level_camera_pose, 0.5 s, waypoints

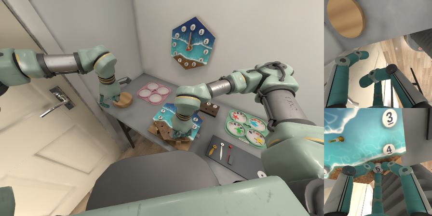R 83 483 249, 0 100 0, 13 0 -99, 17, tips 0 -16 146, 14 8 146, -15 8 146. L -248 408 384, -18 98 7, 91 19 -36, 46, tips 0 -29 102, 28 -16 147, -28 -16 147. Base. Camera 559, 0 76 65, 100 0 0
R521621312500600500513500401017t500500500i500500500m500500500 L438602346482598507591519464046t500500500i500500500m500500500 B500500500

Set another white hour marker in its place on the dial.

R521622312500600500513500401003t500503499i496498499m504499499 Lm500499500
